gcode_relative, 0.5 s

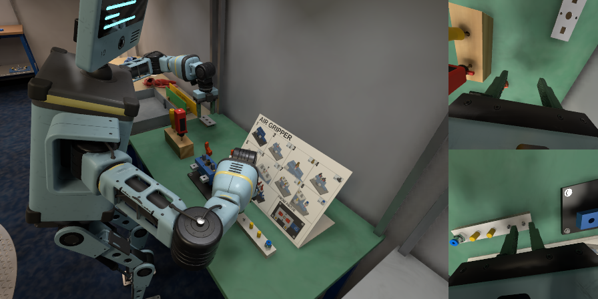R 442 -299 909, -1 1 -100, -22 98 1, 23. L 487 226 1007, -1 -1 -100, 98 21 -1, 62. Base. Camera 165 -822 1578, 31 75 -58, 93 -36 3

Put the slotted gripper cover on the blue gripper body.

T2 G91 G1 X40.4 Y117.7 Z-46.2 A0.0 B-0.2 C0.4 S76.9
